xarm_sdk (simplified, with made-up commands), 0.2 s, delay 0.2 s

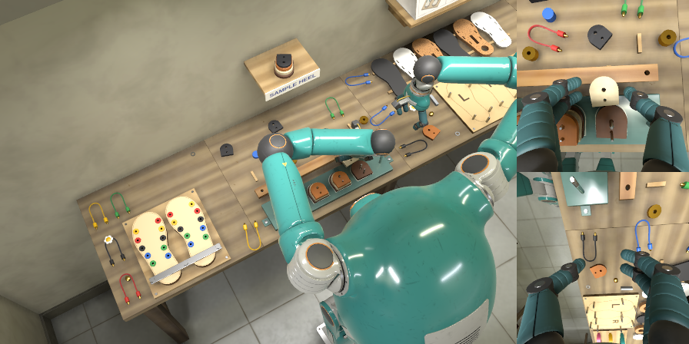R 380 -300 143, 0 -1 -100, 100 0 0, 50, tips 0 -34 145, 12 33 147, -12 33 146. L 404 -109 65, 47 3 -88, -8 -99 -8, 61, tips 0 39 146, 12 -38 147, -12 -38 147. Base. Camera -216 453 1475, 44 -17 -88, -46 -88 -6
right.set_servo_cartesian([379.9, -300.3, 142.8, 179.9, 0.6, 89.8])
right.set_gripper_position(340)
right.move_thumb(0.0, -34.3, 145.5)
right.move_index(11.5, 33.3, 146.5)
right.move_middle(-11.5, 33.3, 146.5)
left.set_servo_cartesian([404.1, -109.2, 65.2, -174.9, -27.7, -6.8])
left.set_gripper_position(408)
left.move_thumb(0.0, 39.4, 145.6)
left.move_index(11.5, -38.1, 146.7)
left.move_middle(-11.5, -38.4, 146.7)
base.move(0.0, 0.0, 0.0)

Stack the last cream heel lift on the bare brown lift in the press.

right.set_servo_cartesian([379.8, -300.1, 142.8, 179.9, 0.6, 89.8])
right.set_gripper_position(343)
right.move_thumb(0.0, -34.5, 145.5)
right.move_index(11.5, 33.7, 146.6)
right.move_middle(-11.5, 33.6, 146.5)
left.set_servo_cartesian([405.5, -110.3, 57.5, -175.8, -26.5, -6.4])
left.set_gripper_position(411)
left.move_thumb(0.0, 39.2, 145.5)
left.move_index(11.5, -38.5, 146.8)
left.move_middle(-11.5, -38.8, 146.7)
base.move(0.0, 0.2, 0.0)
